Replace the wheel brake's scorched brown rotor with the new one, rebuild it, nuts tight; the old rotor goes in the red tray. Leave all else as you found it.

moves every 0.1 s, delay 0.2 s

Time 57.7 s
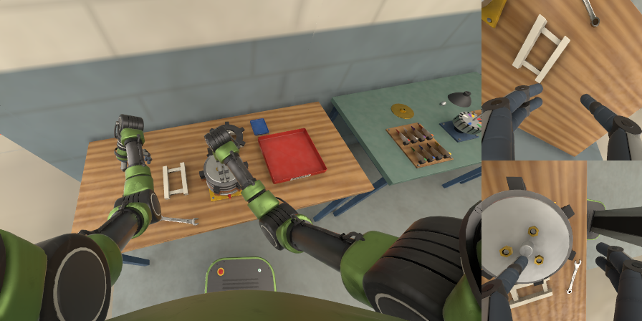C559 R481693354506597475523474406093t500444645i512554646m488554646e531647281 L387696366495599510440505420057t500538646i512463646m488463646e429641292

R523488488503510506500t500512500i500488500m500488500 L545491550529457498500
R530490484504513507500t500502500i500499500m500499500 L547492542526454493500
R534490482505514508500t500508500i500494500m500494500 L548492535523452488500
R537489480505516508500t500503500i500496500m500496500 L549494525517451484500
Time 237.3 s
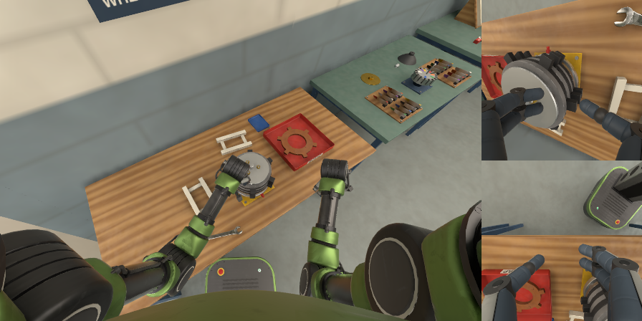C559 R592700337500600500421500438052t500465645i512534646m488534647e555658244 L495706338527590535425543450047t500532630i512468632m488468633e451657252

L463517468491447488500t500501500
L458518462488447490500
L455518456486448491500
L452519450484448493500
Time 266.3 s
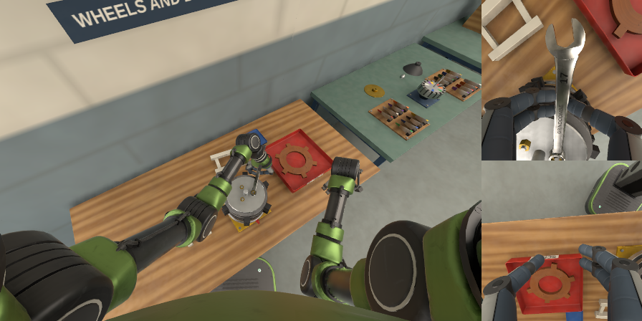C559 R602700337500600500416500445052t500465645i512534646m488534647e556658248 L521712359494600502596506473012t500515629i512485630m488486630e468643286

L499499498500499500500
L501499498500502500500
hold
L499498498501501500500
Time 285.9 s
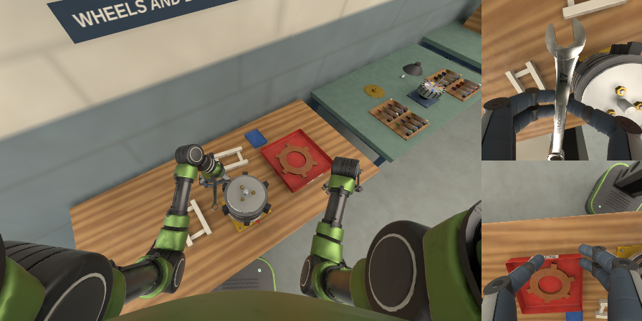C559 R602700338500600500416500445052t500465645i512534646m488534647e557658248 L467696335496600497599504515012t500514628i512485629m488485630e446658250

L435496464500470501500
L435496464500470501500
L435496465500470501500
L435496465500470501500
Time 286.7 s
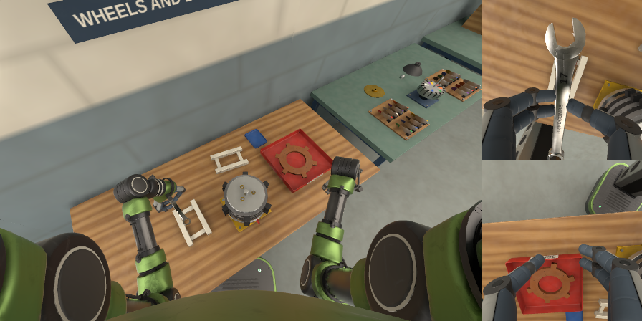C559 R602700338500600500416500445052t500465645i512534646m488534647e557658249 L424694312499600495565504576012t500514628i512485629m488485630e453656227

L434497465500470501500
L434497465499470501500
L434497464499470501500
L434496464499470502500
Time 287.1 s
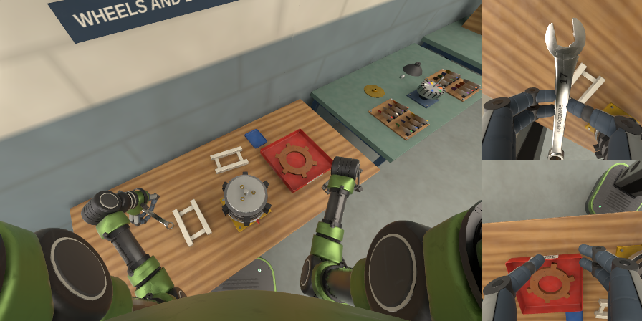C559 R602700338500600500416500445052t500465645i512534646m488534647e557658249 L406693302500600495541504591012t500514628i512485629m488485630e458656229

L433496464499470502500
L434496464499470501500
L436496466499471501500
L442497469499474501500
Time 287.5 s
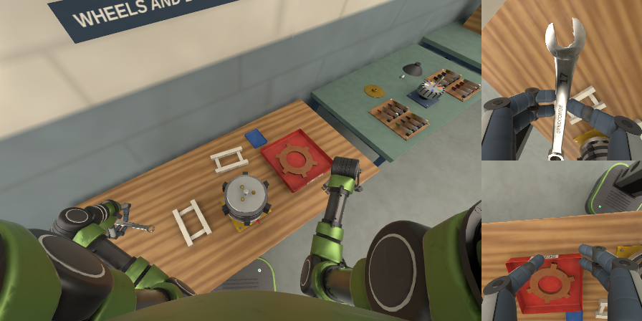C559 R602700338500600500416500445052t500465645i512534646m488534647e557658249 L385692291501600495509505599012t500514628i512485629m488485630e456657236

L455502476499480501500
L470505484500487501500
L484505491
hold
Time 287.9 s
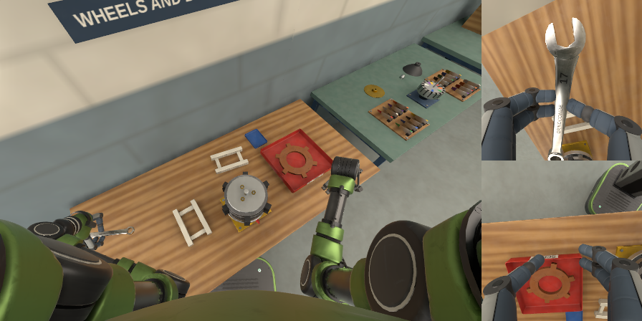C559 R602700338500600500416500445052t500465645i512534646m488534647e557658249 L370692283502600495484505599012t500514628i512485629m488485630e450658240

hold
hold
hold
hold
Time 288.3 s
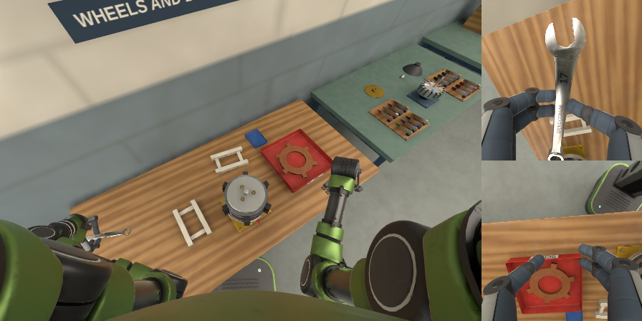C559 R602700338500600500416500445052t500465645i512534646m488534647e557658249 L368693282502600495482505598012t500514628i512485629m488485630e450658240

hold
L501500500
hold
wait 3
B501498500
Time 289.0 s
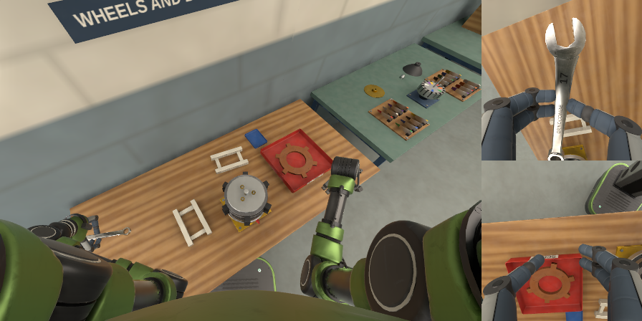C559 R602700338500600500416500445052t500465645i512534646m488534647e557658249 L368694282502600495482505598012t500514628i512485629m488485630e450658240

B502492500
B505484500
B508475500
B511466500
B513458500
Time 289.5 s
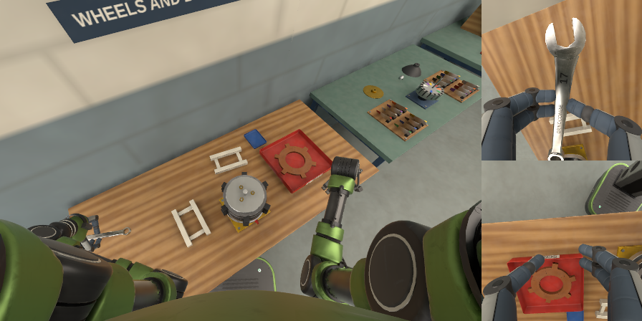C559 R603699338500600500416500445052t500465645i512534646m488534647e561658250 L369694283502600495482505598012t500514628i512485629m488485630e454658242

B516451500
B518445500
B519440500
B520436500
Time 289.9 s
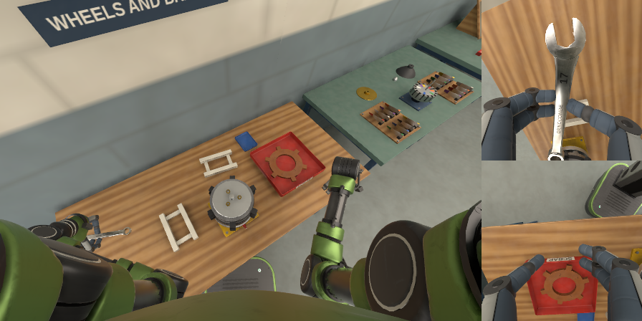C559 R603700338500600500416500446052t500465645i512534646m488534647e561658250 L369694282502600495482505598012t500514628i512485629m488485630e454658242

Lt500486492i500513494m500514492 B521434500
B522432500
B522431500
B522431500
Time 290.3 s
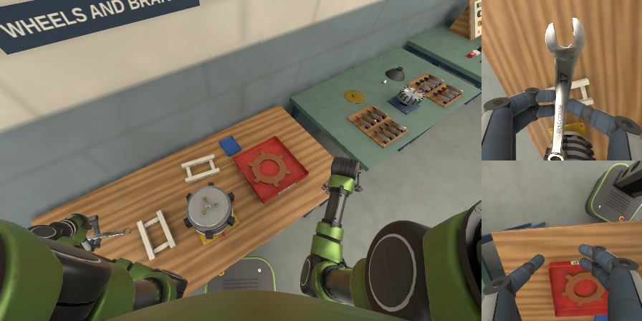C559 R602700338500600500416500445052t500465645i512534646m488534647e561658250 L369694282502600495482505598012t500514629i512485629m488485630e454658242

B521433500
B520436499
B519440499
L499500498 B517445500
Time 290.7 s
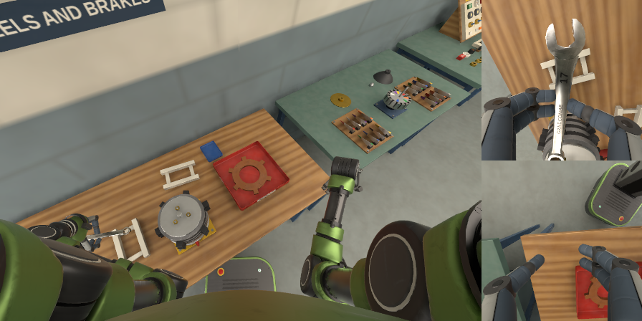C559 R602700338500600500416499445052t500465645i512534646m488534647e560658250 L368693282501600495482505598012t500514629i512485630m488486630e452658241

B515451501
B513458500
B511466500
B509474500
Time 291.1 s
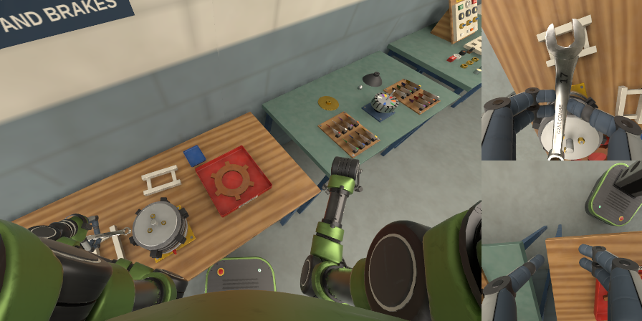C559 R602700338499600500416499445052t500465645i512534646m488534647e558658249 L368693282501600495482505598012t500514629i512485630m488486630e451658241

B506483500
B503491500
hold
hold
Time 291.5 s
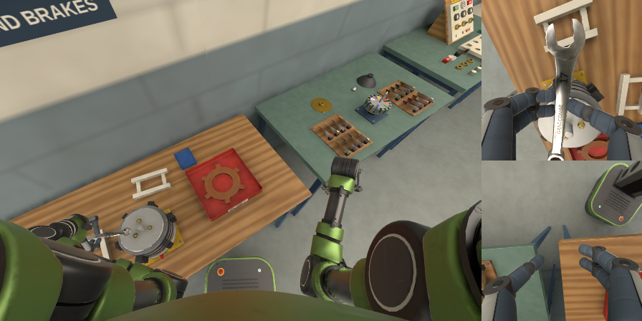C559 R601700337499600500416499445052t500465645i512534646m488534647e555658248 L368693282501600495482505598012t500514629i512485630m488486630e448658240

hold
hold
hold
L502505500
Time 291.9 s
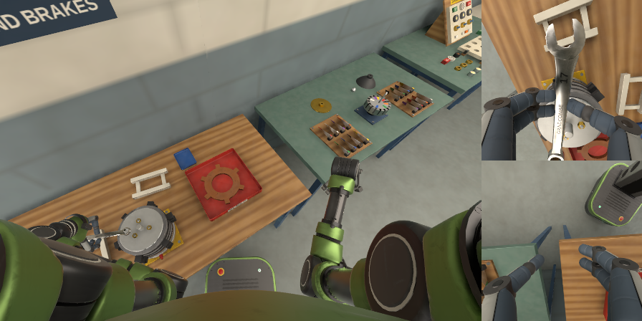C559 R602700338500600500416500446052t500465645i512534646m488534647e558658249 L369694282502600495482505598012t500514629i512485630m488486630e451658241

L500513499
L499527499
L497536499
L498536499
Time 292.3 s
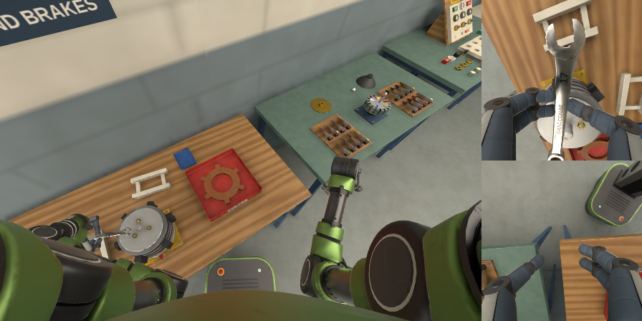C559 R602700338500600500416500445052t500465645i512534646m488534647e557658249 L368696282502600495482505598012t500514629i512485630m488486630e450658240

L498529500
L499518500500500501500
hold
hold
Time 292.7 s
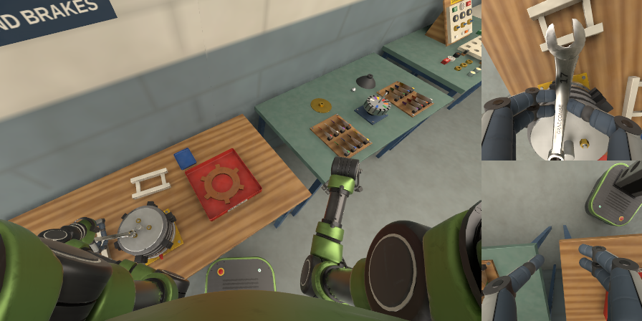C559 R602700338500600500416500446052t500465645i512534646m488534647e557658249 L368707282502600495482505598012t500514629i512485630m488486630e451658240

hold
hold
L500501497500500501500
L500504496
L500506496
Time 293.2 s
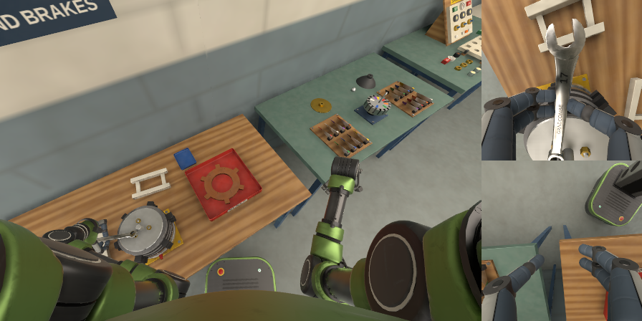C559 R602700338500600500416500445052t500465645i512534646m488534647e557658249 L368708282501600495482505598012t500514629i512485630m488486630e451658240

L500506497501500501500
L500505498
L500504498
L500503499
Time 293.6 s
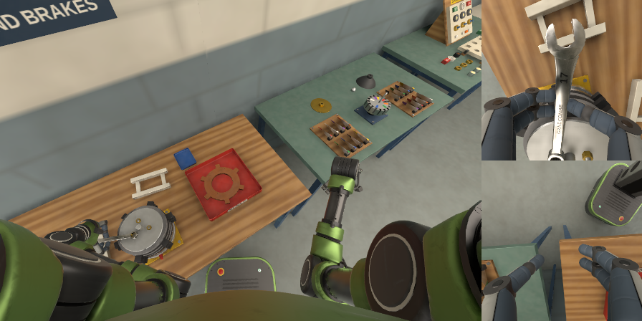C559 R602700338500600500416500445052t500465645i512534646m488534647e557658249 L367710282500600495482505598012t500514629i512485630m488486630e452658240

hold
hold
hold
L500499504500506500500
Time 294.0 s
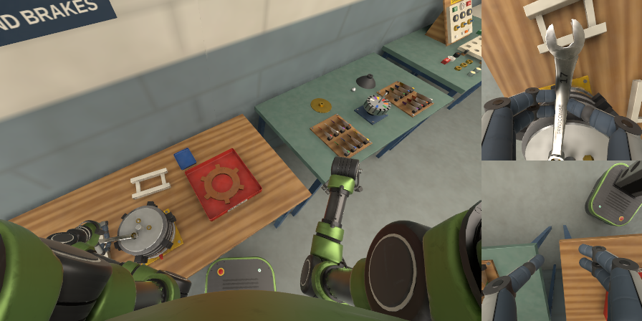C559 R602700338500600500416500445052t500465645i512534646m488534647e557658249 L367711282500600495482504598012t500514629i512485630m488486630e452658240

L499499510500512500500
L499499517500520500500
L500499522500525500500
L502499525500529500500
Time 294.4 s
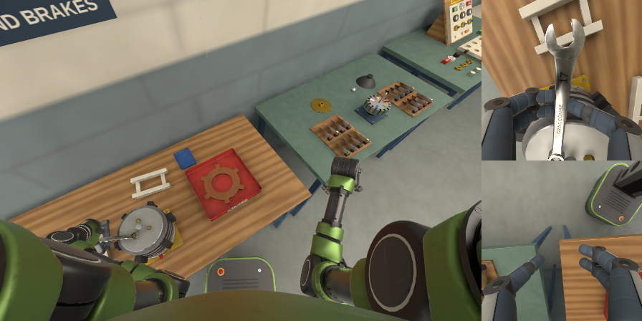C559 R602700338500600500416500445052t500465645i512534646m488534647e557658249 L367711285499600495496505600012t500514629i512485630m488486630e450658240

L504499526500530500500
L506499526500531500500
L508499526501531499500
L511498525501531499500
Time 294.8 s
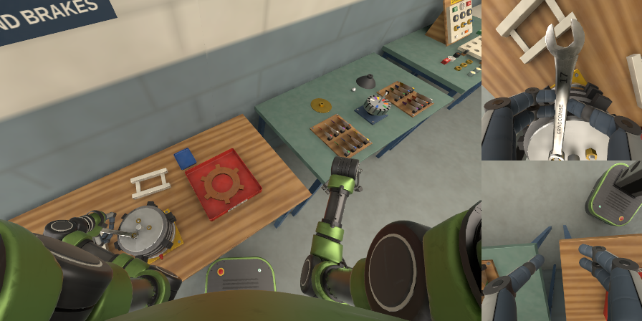C559 R602700338500600500416500445052t500465645i512534646m488534647e557658249 L368712293497600495528505596012t500514629i512485630m488486630e444658243

L513498525501531499500
L515498524500531500500
L517499523500531500500
L520499521500531500500
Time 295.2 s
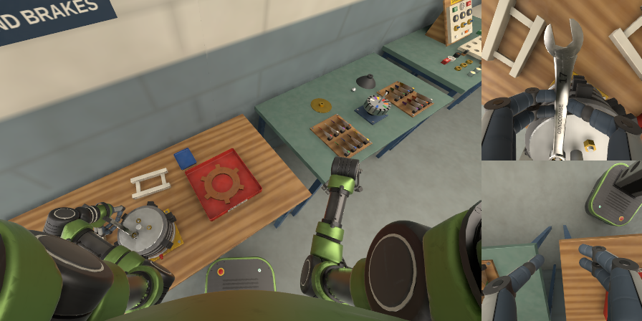C559 R602700338500600500416500445052t500465645i512534646m488534647e557658249 L371712301497600497555505583012t500514629i512485630m488486630e439658246

L521498520501530500500
L520498516501526500500
L516498511500521500500
L511499506500513499500
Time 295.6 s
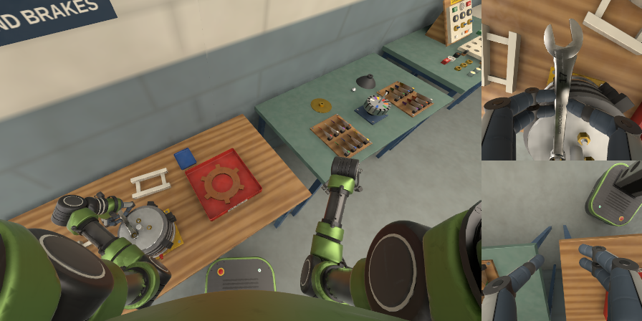C559 R602700338500600500416500445052t500465645i512534646m488534647e557658249 L377712307495600498579505561012t500514629i512485630m488486630e437657248

L506499502500507499500
hold
L502498499500501500500
Lt500486491i500514492
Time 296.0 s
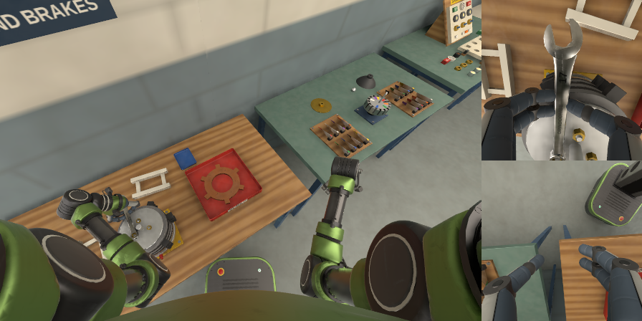C559 R602700338500600500416500445052t500465645i512534646m488534647e557658249 L379712309496600499586504552012t500514629i512485630m488486630e436657249

hold
L499499498500497500500
L495499496500493500500
L494498495499491500500
